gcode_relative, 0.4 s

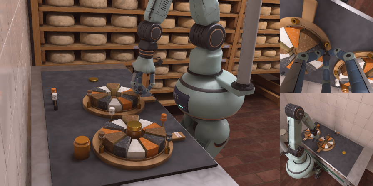R 297 50 916, 6 -1 -100, 15 99 0, 14, tips 0 -14 146, 13 7 146, -14 8 146. Base. Camera 699 1046 1359, -34 -85 -39, -94 34 8

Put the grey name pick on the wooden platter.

G91 G1 X-0.1 Y-0.8 Z-18.5 A-0.2 B-0.3 C0.0 S0.2
